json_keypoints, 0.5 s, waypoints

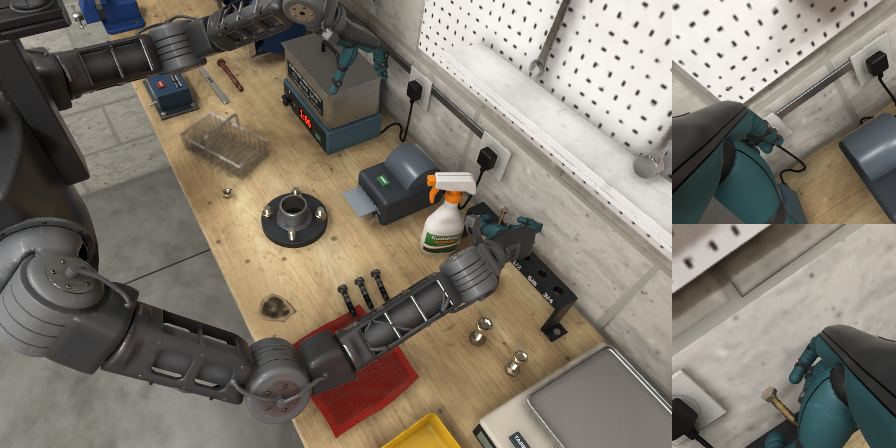R 793 -303 132, 48 77 -41, 85 -53 0, 33, tips 16 13 110, 15 80 111, 6 43 74, -10 40 66. L 656 42 280, 0 0 -100, -100 0 0, 96, tips 15 12 123, 21 -106 124, 4 -106 125, -13 -107 122. Base. Camera 205 -674 865, 31 55 -78, 88 -48 1
{"right": {"points": [734.6, -396.3, 181.1, 770.0, -289.2, 132.3, 815.3, -317.5, 132.3], "thumb": [15.6, 13.3, 109.7], "index": [15.1, 80.3, 110.6], "middle": [6.4, 43.1, 74.2], "ring": [-10.1, 40.0, 65.8]}, "left": {"points": [656.5, 42.5, 400.4, 598.4, 42.4, 280.5, 714.4, 42.5, 280.4], "thumb": [15.0, 12.0, 123.1], "index": [21.1, -105.6, 124.2], "middle": [4.0, -106.2, 125.3], "ring": [-12.6, -106.9, 121.5]}, "base": [0.0, 0.0, 0.000]}

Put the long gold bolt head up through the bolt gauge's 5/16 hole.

{"right": {"points": [689.8, -436.6, 235.1, 725.1, -329.5, 186.2, 770.6, -357.8, 186.2], "thumb": [15.5, 13.2, 109.8], "index": [14.7, 80.2, 110.6], "middle": [6.4, 43.2, 74.4], "ring": [-10.1, 40.4, 65.7]}, "left": {"points": [656.5, 42.4, 400.4, 598.4, 42.4, 280.5, 714.4, 42.4, 280.4]}}
